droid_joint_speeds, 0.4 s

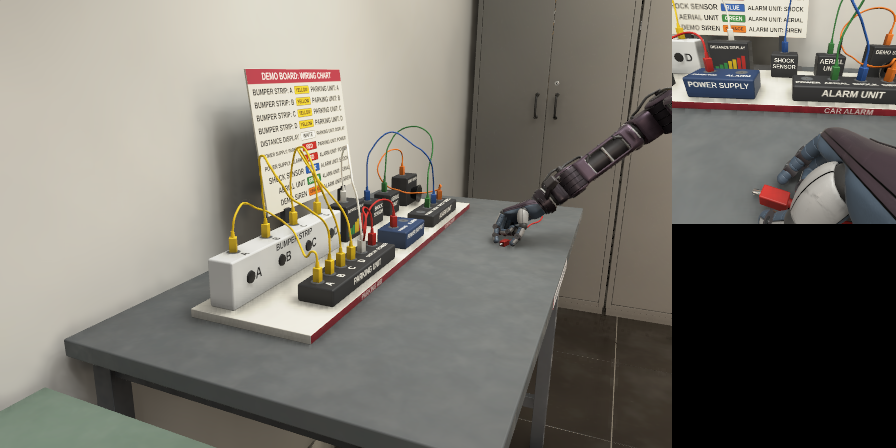R joints 107 108 -146 100 12 -6 121, 348 -482 12, 44 43 -79, 68 -74 -3, 16, tips 13 19 105, 13 59 106, 5 36 62, -8 33 56, -18 33 50. Torso joints 671. Base. Camera 829 766 396, -6 -96 -26, -100 7 -1

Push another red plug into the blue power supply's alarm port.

[0.00, 0.00, 0.00, 0.00, 0.00, 0.00, 0.00, 0.96, 0.000, 0.014, 0.000, 0.000, -0.019, 0.000, 0.000, 0.000, 0.000, 0.000, 0.000, 0.000, 0.000, 0.000, 0.000, 0.000, 0.000, 0.000, 0.000]
